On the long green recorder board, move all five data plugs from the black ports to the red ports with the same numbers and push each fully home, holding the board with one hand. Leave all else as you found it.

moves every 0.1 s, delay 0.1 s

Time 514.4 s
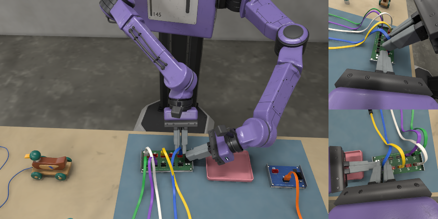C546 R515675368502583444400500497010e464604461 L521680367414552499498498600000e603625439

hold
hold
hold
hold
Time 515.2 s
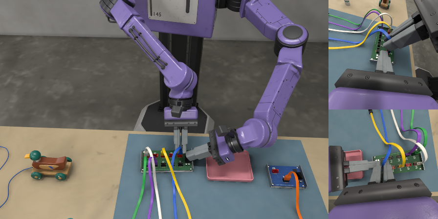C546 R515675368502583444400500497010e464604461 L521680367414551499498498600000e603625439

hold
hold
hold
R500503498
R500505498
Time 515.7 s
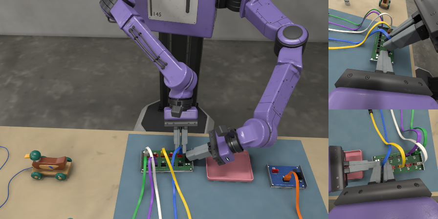C546 R515675368502583444400500497010e464604461 L521680367414551499498498600000e603625439

R500507498
R500509497
R500513498
R500518498
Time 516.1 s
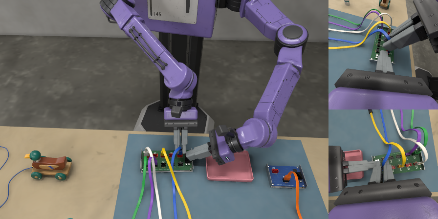C546 R515675368502582443400500497010e464604460 L521680368414551499498498600000e603625439

R500518498
hold
R500513499
R500509499
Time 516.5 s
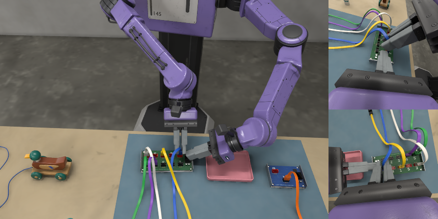C546 R515675368502581442400500497010e464604460 L521680368414551499498498600000e602625439

R500508499
hold
hold
R500504499
R500501499
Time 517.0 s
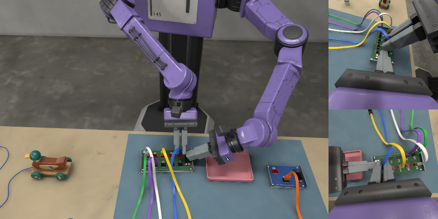C546 R515675368502582443400500497010e464604460 L521680367414551499498498600000e603625439

R500499499
R500498498
hold
hold
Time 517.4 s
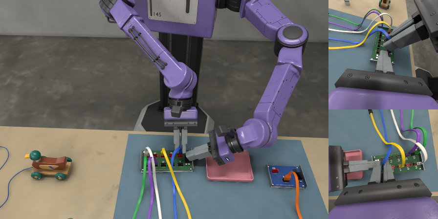C546 R515674368502583444400500497010e464603461 L521680367414551499498498600000e603625439

hold
hold
hold
hold
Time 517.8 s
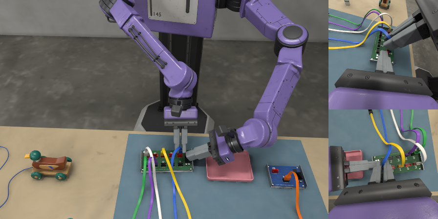C546 R515674368502583444400500497010e464603461 L521680367414551499497498600000e603625439

R500504497
R500507497
R501509498
R501510498
R500513498
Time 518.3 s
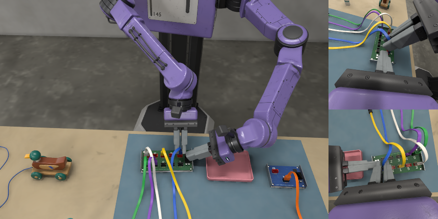C546 R515675368502582443400500497010e464604460 L521680367414551499497498600000e603625439

R500517498
R500518498
R500517498
R500513498
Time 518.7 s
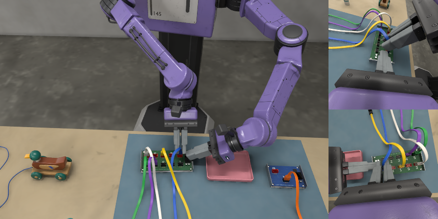C546 R515675368502581442400500497010e464605460 L521680368414551499498498600000e603625439

R500509498
R500508498
hold
hold
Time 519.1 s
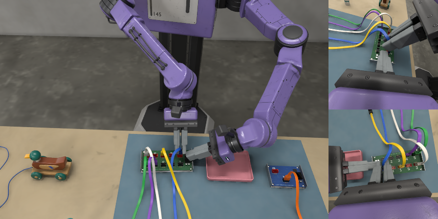C546 R515675368502582443400500497010e464604460 L521680367414551499498498600000e603625439

R500504498
R500500498
R500499498
R500498497
hold
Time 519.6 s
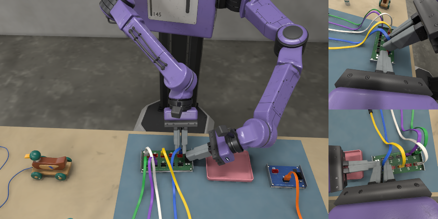C546 R515675368502583444400500497010e464604460 L521680367414551499498498600000e603625439

hold
hold
R500502497
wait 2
R500504497
R500507497
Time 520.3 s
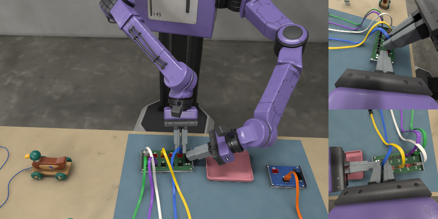C546 R515674368502583444400500497010e464604460 L521680367414551499497498600000e603625439

R500509497
R500510498
R500509498
R500511498
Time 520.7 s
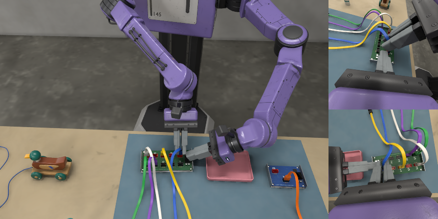C546 R515675367502582443400500497010e464605460 L521680367414551499497498600000e603625439

hold
hold
R501508498e503500501
R501506498e503499501
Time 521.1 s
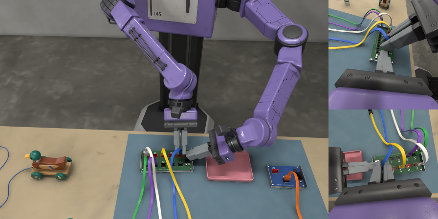C546 R515675368502582443400501497010e464605460 L521680368414551499497498600000e603625439

Re503499501
hold
hold
hold
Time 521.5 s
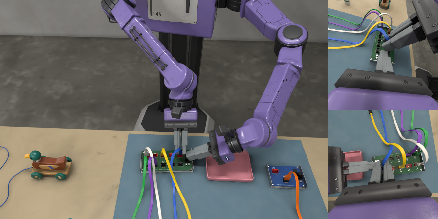C546 R515675367502582443400500497010e465604461 L521680367414551499498498600000e603625439

R500510498
R500514498
R500517498
R500520498
L500515498
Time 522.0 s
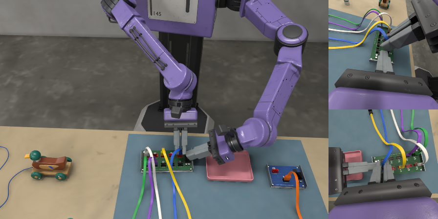C546 R515675367502582442400501497010e465605461 L521680368414551499498498600000e602625439

R501519499
R501514500
R501508500
R501507500
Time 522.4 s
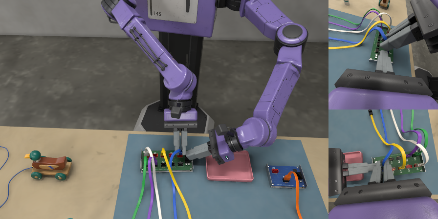C546 R515676367502581442400500497010e465605461 L520680368414551499498498600000e602625439

hold
hold
R501503500
R500499500501500500500 L501515500501500498500
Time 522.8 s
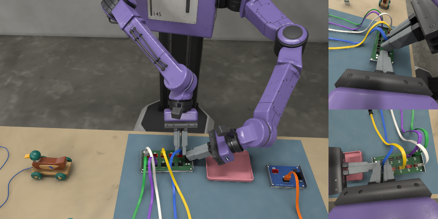C546 R515676367502582443400500497010e465604461 L520680367414551499498498600000e603625439

R500497500496500500500 L501515500501500501500
R499496499489500500500e489486501 L501515500501500504500
R500498500485500500500e487489500 L501515500501499506500
R501500500485500499500 L502515500501499506500
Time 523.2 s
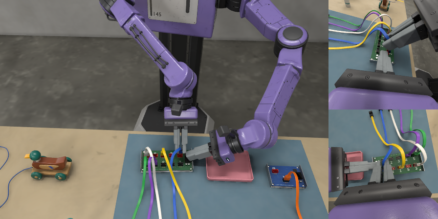C546 R515674368501577437400500497010e462600461 L521680367411546499498498600000e603628439

R501501499490500499500
hold
hold
hold
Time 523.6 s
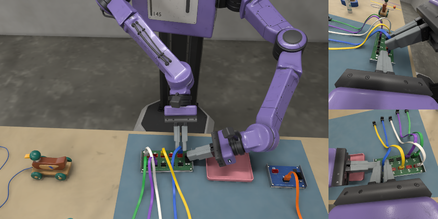C546 R515673368502569428400500497010e461599461 L521680367408540498497498600000e603630440

hold
hold
hold
hold
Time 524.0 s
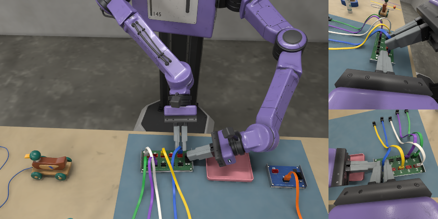C546 R515673368502569428400500497010e461599461 L521680367408540498497498600000e603630440

hold
hold
hold
R500504496
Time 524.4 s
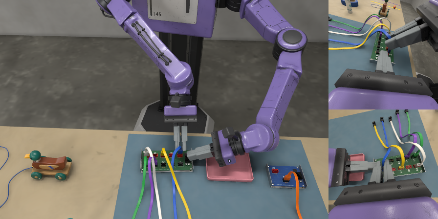C546 R515674368502569428400500498010e461599461 L521680367408540498497498600000e603630440

R499505496
R499505496
hold
hold
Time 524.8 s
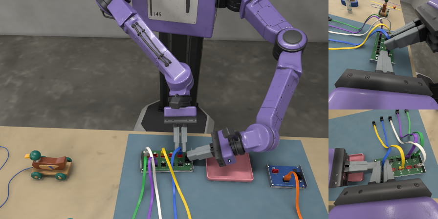C546 R515674368502569428400500498010e461600461 L521680367408540498497498600000e603630440

hold
hold
R501503497
R501504497
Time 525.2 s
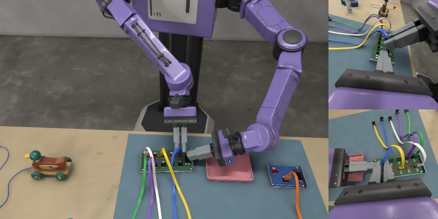C546 R515674368502569428400500498010e461600461 L521680367408540498497498600000e603630440

R501505497
R500505498
R500506498
R500506498
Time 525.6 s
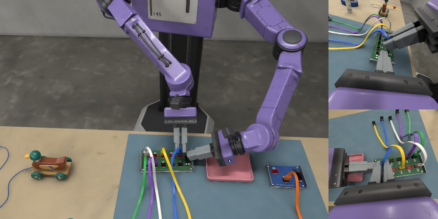C546 R515675368502569428400500498010e461600461 L521680367408540498497498600000e603630440

R500506498
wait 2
R500505499
R500506500
R500507500
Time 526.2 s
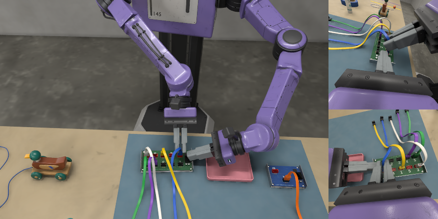C546 R515675368502569427400500498010e461600461 L521680367408540498497498600000e603630440

R500508500
R500510501
R500513501
R500515501
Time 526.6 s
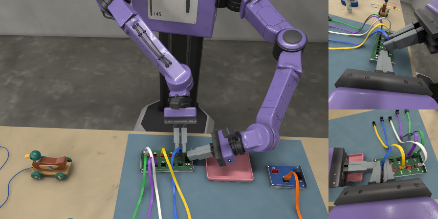C546 R515675368502568427400501498010e461600461 L521680367408540498497498600000e603630440

R500516500
hold
R500512499
R500508498
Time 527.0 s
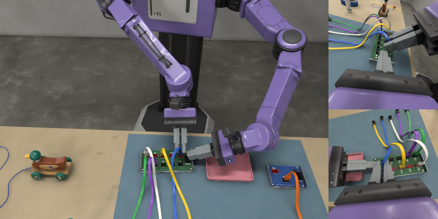C546 R515676368502568426400500498010e462601461 L521680368408540498497498600000e603630440

R500504498 L500515498
R500503497
hold
hold
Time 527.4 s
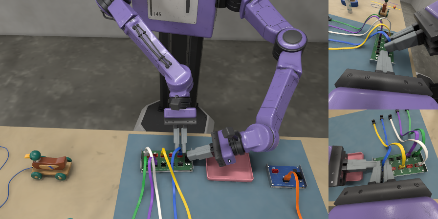C546 R515676368502569428400500497010e461600461 L521680367408540498497498600000e603630440

hold
R500502498500500500510
R500502498500500500507
R500503498
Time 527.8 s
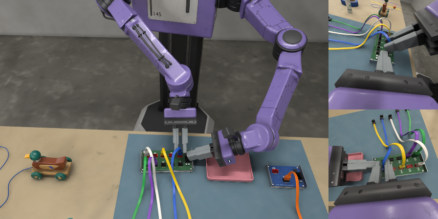C546 R515676369502569428400500497016e461600461 L521680367408540498497498600000e603630440

hold
R500501503
R500499513
R500498521504500500500 L501510500
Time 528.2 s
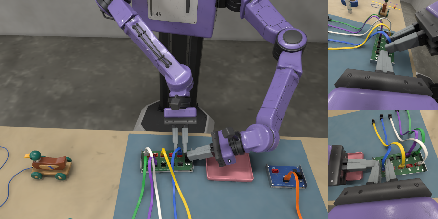C546 R515676371502569428400500497017e461598461 L521680367408540498497498600000e603630440

R499499522509500500500 L501502500501501495500
R490502517514500500500 L501497500
R474503509517500500500 L500494501
R459502504517500501500 L500493506500500499523
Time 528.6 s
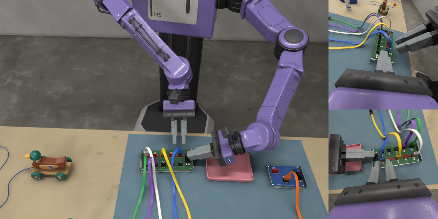C546 R511676377502578438400500498017e455594462 L521679367410543499497497600000e604628440

R452500502517500500500 L500495512
R458501498514500500500 L492499512
R471501492 L478502507
R485502490 L467505503
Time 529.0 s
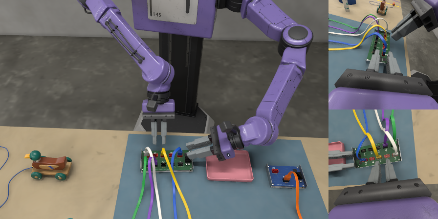C546 R497676376502588452400500498017e445596461 L518678371410544499497497600023e606627441

R493501493 L466508500
L474508500
R500500500500500500500 L484507500e489509497
L492507500e495511501
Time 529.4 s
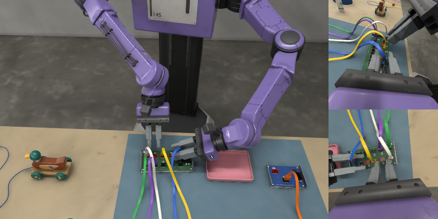C546 R495676374501588453400500498017e445597461 L508680371410544499498497600023e600629438

R501500500 L497511500e496511501
L499513500e497511502
L500514500
L500516501
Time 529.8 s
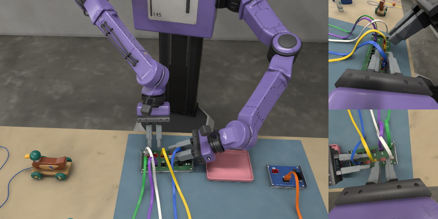C546 R495676375501588453400500497017e445597461 L507682371409542499498498600023e599633439

hold
hold
hold
hold
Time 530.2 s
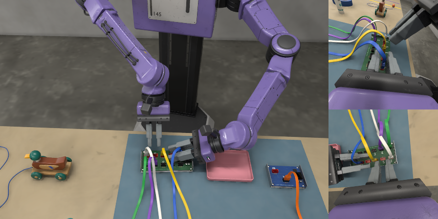C546 R495676375501588453400500497017e445597461 L507682371409541498498499600023e599633439

hold
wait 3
R500502482
R500502466
R501502459
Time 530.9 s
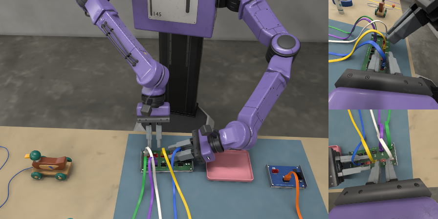C546 R495676370501588453400500497017e448601460 L507682371409541498497499600023e599634439

R502503463
R501502473
R501502481 L501516501502500496500
R500502488
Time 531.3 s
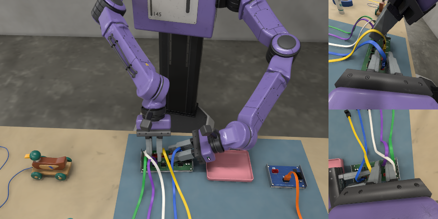C546 R496676360502588453400500497017e458611459 L507682371409541498497499600023e599634439

R500504493
R499504495
hold
R500504497
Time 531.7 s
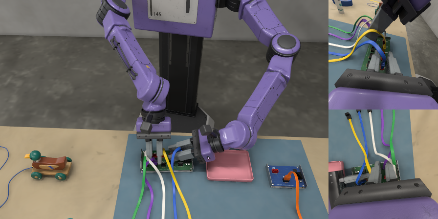C546 R496676359502588453400500498017e460612459 L507682371409541498497499600023e599633439

R500504497
R500504497501500500496
R500504497
R500505498
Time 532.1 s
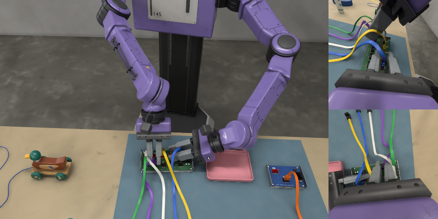C546 R496677359501588453400500498013e460613459 L507682371409541498497499600023e599633439

R500505498500499500500
hold
hold
hold
